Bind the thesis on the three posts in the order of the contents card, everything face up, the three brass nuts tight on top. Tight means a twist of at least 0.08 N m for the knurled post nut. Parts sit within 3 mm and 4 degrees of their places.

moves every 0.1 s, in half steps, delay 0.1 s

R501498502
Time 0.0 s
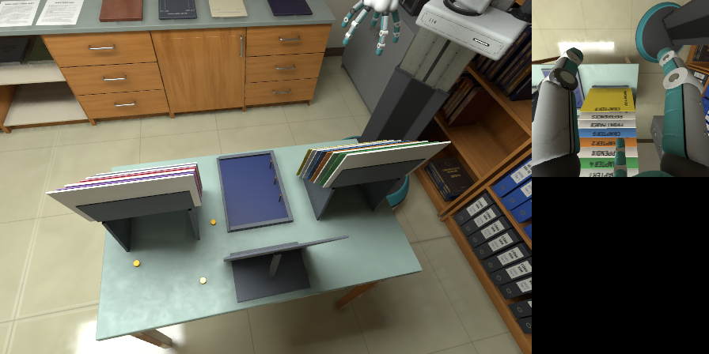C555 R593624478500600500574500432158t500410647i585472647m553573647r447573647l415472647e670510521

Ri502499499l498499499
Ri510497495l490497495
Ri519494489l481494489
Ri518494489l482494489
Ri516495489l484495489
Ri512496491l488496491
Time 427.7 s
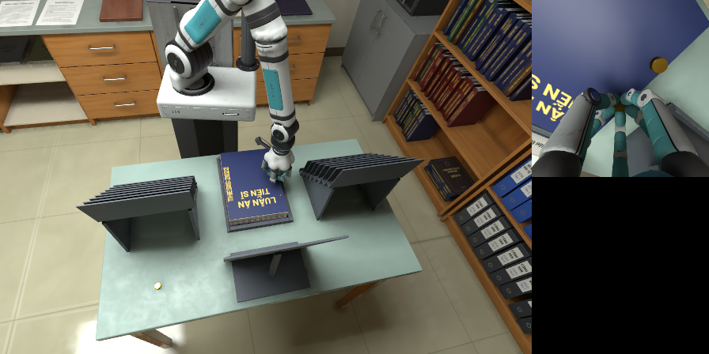C555 R528726407500600500597500474015t500485645i514495646m509512646r490513646l485495646e495570430

R498498501500606500500
R498500501499606498500
R498500501499606498500
R497498499500604500500
R497498499502604499500i493504496m493491494l511501494
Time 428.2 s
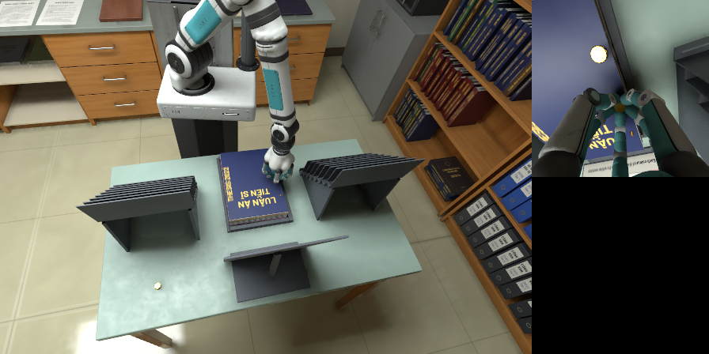C555 R528726407500600499540499408015t500485645i514495646m509512646r490513646l485495646e495570430

R498500501500606500500
R496500501500606500500
R496498501500606500500
R496498501500606500500
R496498501500606500500
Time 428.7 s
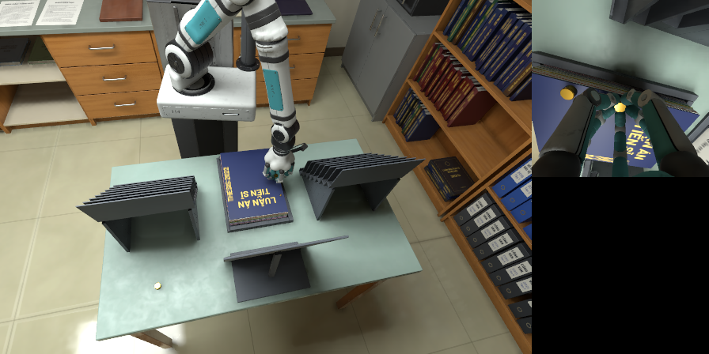C555 R528726407500600500438500421015t500485645i514496646m509512646r490513645l485495646e495570430

R496498501499604498500
R496498501499604498500
R497496503500574500500
R497490503500532500500
hold
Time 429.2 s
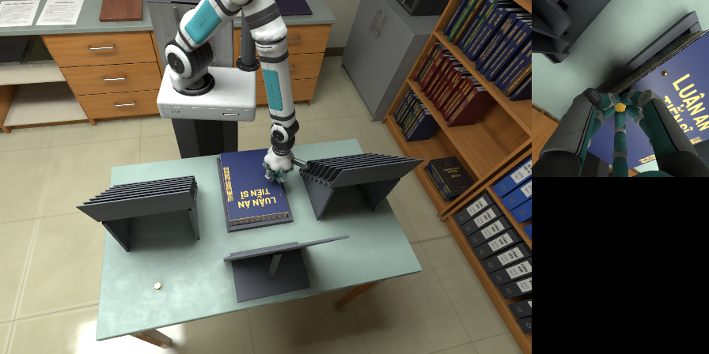C555 R528726407500600500401500489015t500485645i514496646m509512646r490513645l485495646e494569430

R497490503500500500500
hold
hold
R498496501t500509495i492502495m493492494r505494496l509503495
R498500501500492500500t500504498i496501498m497496498r502497499l504501498
R499500503500454500500t500499500i501500500m501500500r499500500l500499500
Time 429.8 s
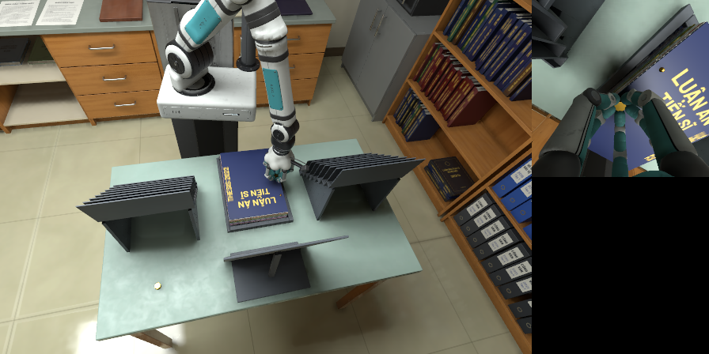C555 R528726407500600500400500492015t500485646i514495646m509512646r490513645l485495646e494569430

R499498503500416500500m501500500
R498498501500398500500t500499500i501500500m501500500r500501500l499500500
R498500501500394500500m501500500r500501500
R498500501500394500500t500498500i501499500m501501500r499502500l497500500
R498498501500394500500t500497499i503498499m502503499r498503499l496500499
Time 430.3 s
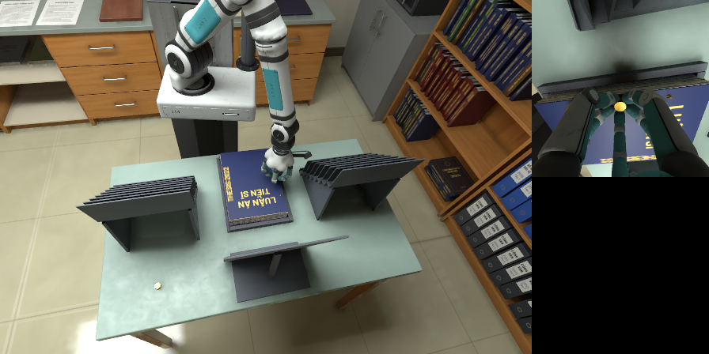C555 R528726407500600500437500422019t500483646i517496647m511514647r489514646l484494646e494570430

R498498501500396500500r499502500l497499500
R498498501500396500500t500498500i503499500m502503500
R499498503500394500500r500501501l499500501
R499498503500394500500t500499501i502499501r500501501l499500501
R498498501500394500500t500499501r500501501
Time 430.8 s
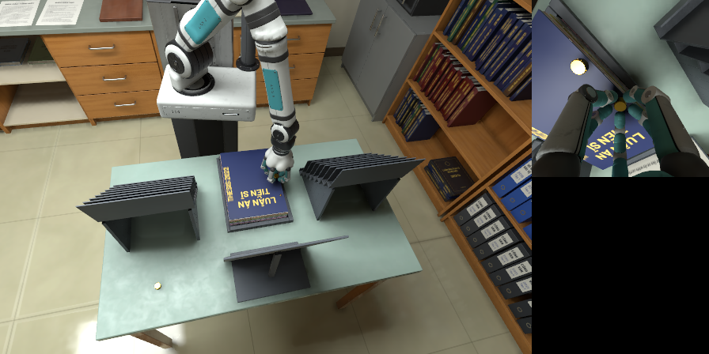C555 R528726407500600500530500405026t500479646i520494646m513517646r487516646l480493646e494569430

R498498501500394500500r500501500l499500500
R498498501500396500500r500501500
R498500501500396500500
R498500501500394500500
R498498501500394500500
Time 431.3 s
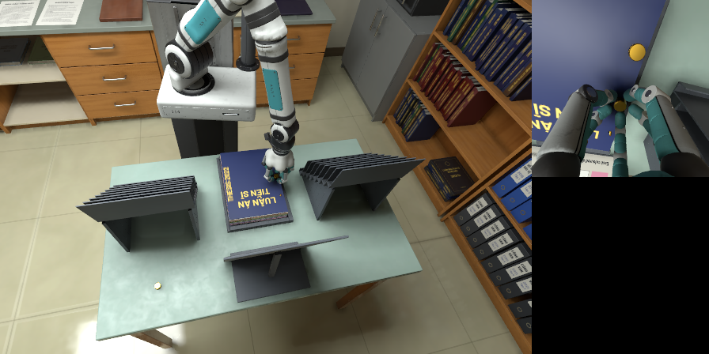C555 R528726407500600500596500472027t500478647i521493647m513517646r487518646l479493647e494570430

R498498501500394500500
R498498501498396501500
R498498501498396501500
R499498503500394500500
R499498503500394500500
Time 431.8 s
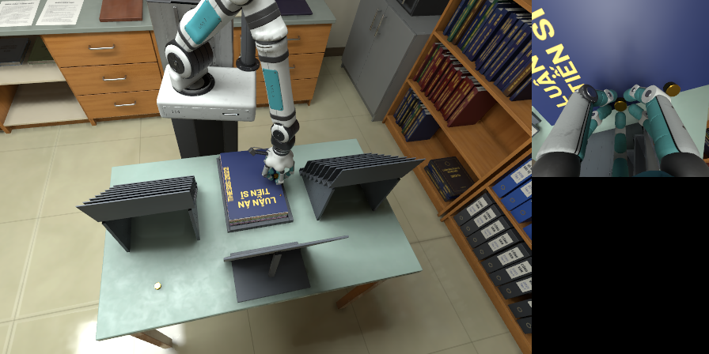C555 R528726407500600500583500556027t500478647i521493647m513517646r487518646l479493647e494570430

R498498501500394500500
R498498501500394500500
R498498501500396500500
R496500501500396500500
R496498501500394500500
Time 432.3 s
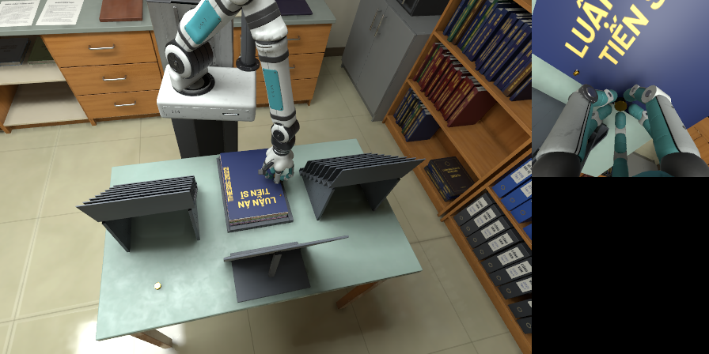C555 R528726407500600500499500600027t500478647i521493647m513517646r487518646l479493647e494569430

R498498501500396500500i499500500l501500500
R498498501500426500500t500504500i496501500m498498500r502497500l504501500
R499500503500468500500t500505500i495502500m497497500r503496500l505502500
Rt500505500i495502500m497497500l505502500
R498498501t500504500i496502500m497496500r503496500l505502500
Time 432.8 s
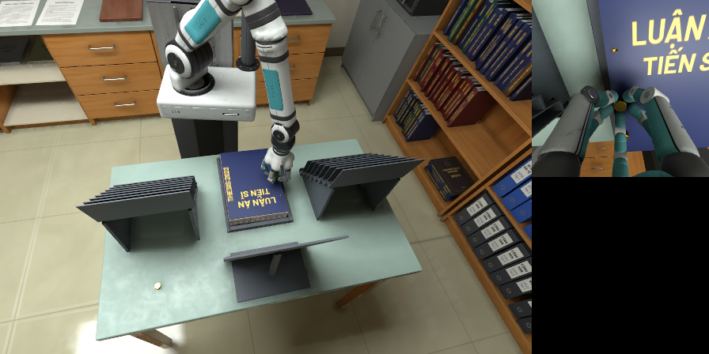C555 R528726407500600500432500573021t500482647i518494647m511515646r489515647l482494647e495570430

Rt500501499i497501498m499499499r501498499l502501499
Rt500504497i493502495m497495496r503495496l506502496
Rt500506497i491502495m496494496r505493495l508502495
Ri492502496r504494496
Rt500505497
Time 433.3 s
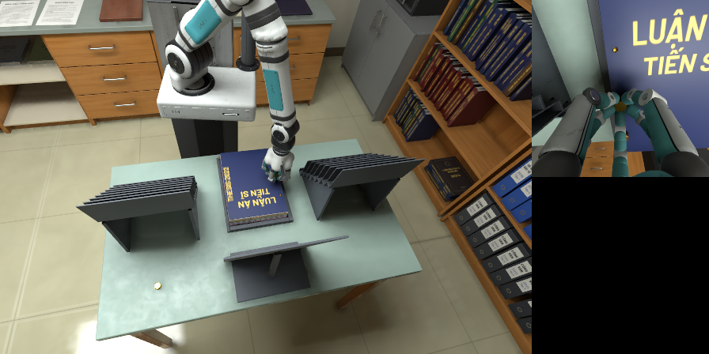C555 R528726407500600500432500574015t500484646i515495646m509513645r491512646l485495646e495570430

Rt500505497l508502496
Ri492502496r505494497
Rm496494496r505494496l508502495
Rt500506497l509502495
Ri491502495
hold
Ri491503495
Rr505493496
Ri490503495m496493496l510502495
hold
Rt500507497r506493495
R498496501499512498500t500507496i490503494l511502494
R498496501499552498500
R498496501500588500500
R499496503500602500500
R499496503500604500500
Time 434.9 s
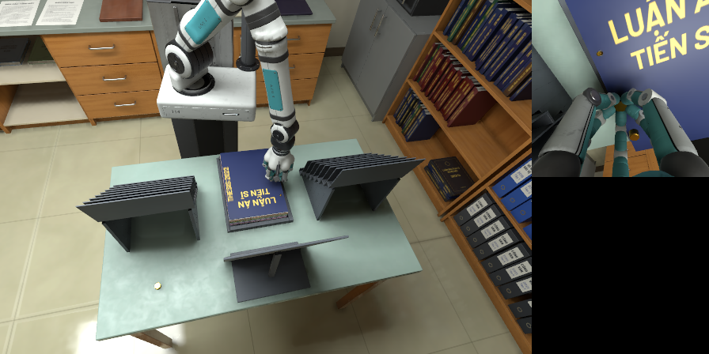C555 R528726407500600500471500596015t500485646i515495646m510513645r492513646l485495646e494570430

R496496501500604500500m494494495r504492495
R496496501500604500500
R496496501500604500500
R498496501500604500500
R499496503500604500500
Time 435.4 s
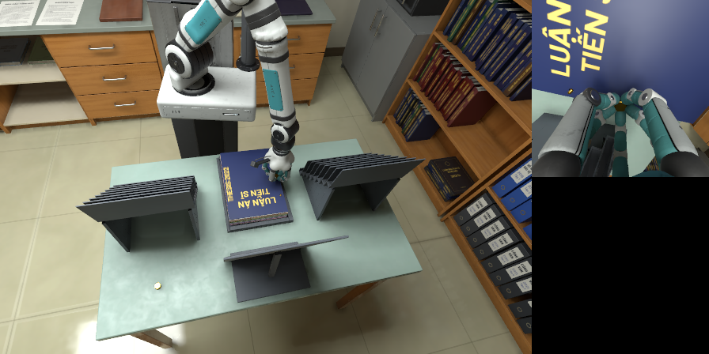C555 R528726407500600500563500578015t500485646i515495646m509513645r491513646l485495646e494570430

R499496503500604500500
R499496503500604500500
R496496501500604500500
R496496501499604498500
R499496503499606498500
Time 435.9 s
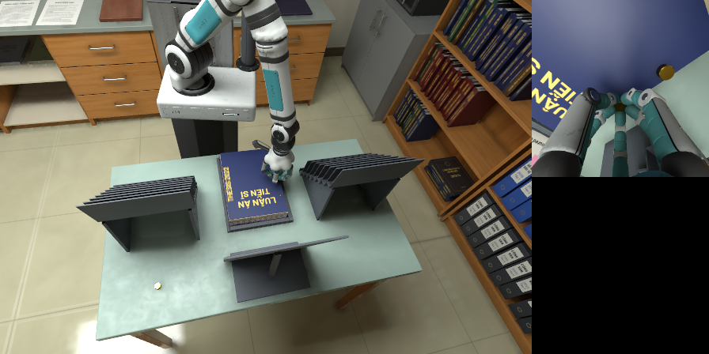C555 R528726407500600500600500492015t500485645i515495646m509513645r491513646l485495646e494570430

R499496503500606500500
R499496503500604500500
R499496503500604500500
R498496501500604500500
R498496501500604500500
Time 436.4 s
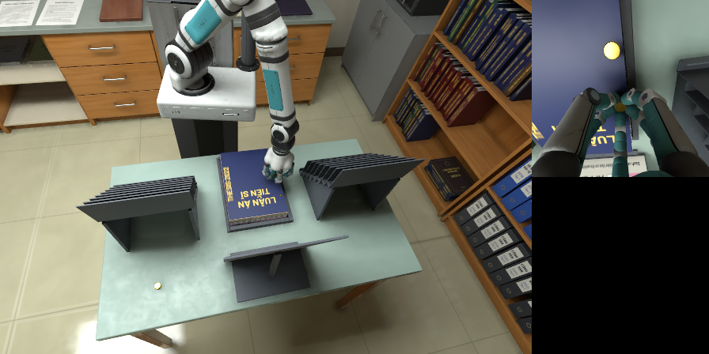C555 R528726407500600500549500413015t500485645i515495646m509513645r491513646l485495646e495570430

R499496503499604498500m496494497r505491495
R499496503499604498500
R498494501500604500500
R498496501500604500500
R498496501499604498500
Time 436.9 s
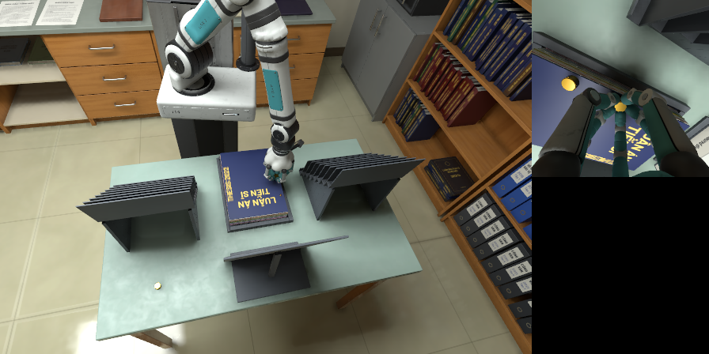C555 R528726407500600500456500410015t500485645i515495646m509513645r491512646l485495646e495570430

R498496501499604498500t500506497i492502496m496495497r504493496l509501495
R499496503500604500500t500502499i497501499m498498499r501497499l504500499
R499496503500604500500t500499500i501500500m500501500r500501500l499500500
R498496501500550500500
R498496501500468500500m500501499r499500499
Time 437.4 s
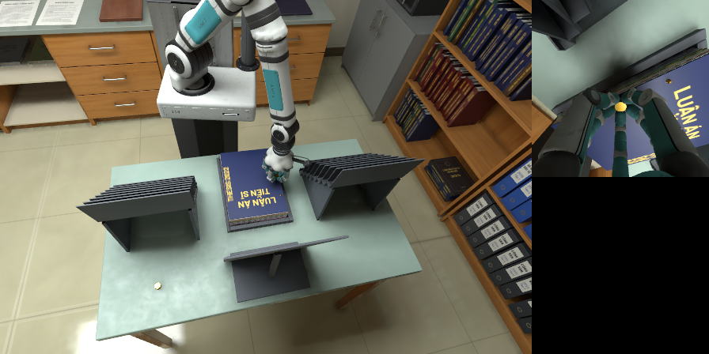C555 R528726407500600500403500476017t500484646i516495646m510514646r491513646l484495646e495570430

R498498501500414500500t500499499i501500499m501501499r499500499l499500499
R497498503500396500500t500497500i502499500m502502500r498502500l498499500
R496498501500394500500t500497500l497499500
R498498501500396500500t500498500m501501500r499502500l498499500
R498498501500396500500t500499500i502499500m501501500r499502500l498499500
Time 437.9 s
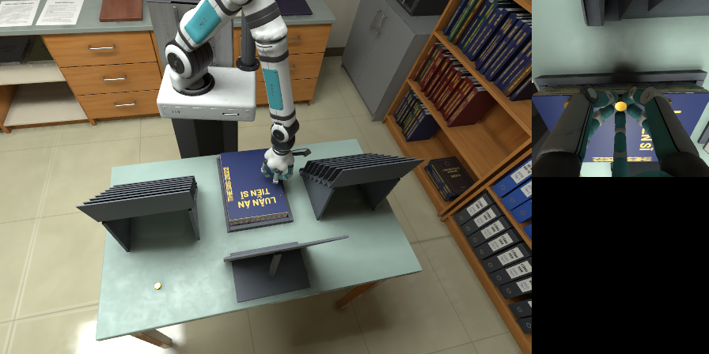C555 R528726407500600500446500416023t500480646i518494646m511516645r489515646l482494646e494569430

R498498501500396500500t500499501m501501501
R498498501500396500500t500498501i502499501l498499501
R498498501500396500500m501501501r499501501
R498498501500396500500
R498500501500396500500i501500500
